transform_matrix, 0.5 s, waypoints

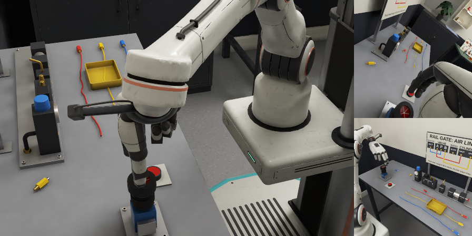R 528 308 169, 1 0 -100, -14 -99 0, 63, tips 22 25 177, 33 109 178, 9 109 178, -14 57 94, -30 56 85. Camera 677 1017 786, -25 -77 -59, -95 30 0
matrix: 0.991 -0.136 0.005 0.528 -0.136 -0.991 -0.002 0.308 0.006 0.002 -1.000 0.169; gripper: 0.063; thumb: 0.022 0.025 0.177; index: 0.033 0.109 0.178; middle: 0.009 0.109 0.178; ring: -0.014 0.057 0.094; little: -0.030 0.056 0.085

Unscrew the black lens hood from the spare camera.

matrix: 0.991 -0.135 0.007 0.522 -0.135 -0.991 0.003 0.313 0.006 -0.004 -1.000 0.130; gripper: 0.058; thumb: 0.022 0.027 0.176; index: 0.033 0.106 0.178; middle: 0.009 0.106 0.178
